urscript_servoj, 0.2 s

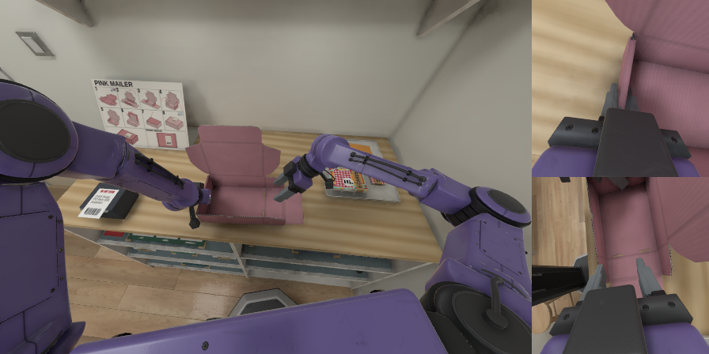R joints 70 60 108 120 -60 -75 -4, 444 -98 957, 5 57 -82, 98 -17 -7, 56. L joints 135 -3 9 118 9 15 -20, 521 166 849, 49 -9 -87, -18 -98 0, 13. Torso joints 740. Base. Head -8 52. Camera 124 -11 1449, 61 -8 -79, -14 -99 0
servoj([1.2156, 1.0494, 1.8772, 2.0886, -1.0523, -1.3140, -0.0623]) # right
rq_move(104) # right
servoj([2.3548, -0.0452, 0.1580, 2.0524, 0.1597, 0.2603, -0.3558]) # left
rq_move(221) # left
set_torso([0.740])
set_base([0.000, 0.000, 0.0000])
set_head([-0.1378, 0.9086])

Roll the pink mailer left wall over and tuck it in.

servoj([1.1255, 1.1686, 1.9509, 2.0270, -0.9142, -1.1717, -0.3691]) # right
servoj([2.3512, -0.0442, 0.1574, 2.0487, 0.1604, 0.2573, -0.3549]) # left
rq_move(237) # left
set_base([0.000, 0.000, -0.0001])
